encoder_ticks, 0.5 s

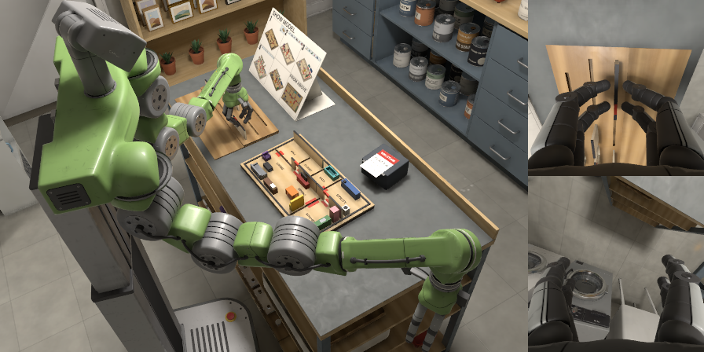R joints 26 52 36 19 128 138 61, 624 -465 298, 0 0 -100, 76 64 0, 126, tips 18 -74 147, 18 74 147, -18 74 147, -18 -74 147. L joints 55 -3 63 36 40 -118 1, 352 575 85, 0 0 -100, -96 -26 0, 17, tips 18 17 146, 18 -16 146, -18 -16 146, -18 16 147. Torso joints 795. Base. Camera 244 -926 1353, 8 68 -73, 97 -21 -10
2349,2643,2463,2267,3500,3620,2741,126,18,-74,147,18,74,147,-18,74,147,-18,-74,147,2669,2019,2763,2454,2503,702,2057,17,18,17,146,18,-16,146,-18,-16,146,-18,16,147,795,0,0,2048

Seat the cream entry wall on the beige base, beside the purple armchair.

2349,2644,2463,2267,3500,3620,2741,126,18,-74,147,18,74,147,-18,74,147,-18,-74,147,2666,2019,2756,2455,2498,712,2054,17,18,16,147,18,-17,146,-18,-16,146,-18,17,147,795,0,0,2048
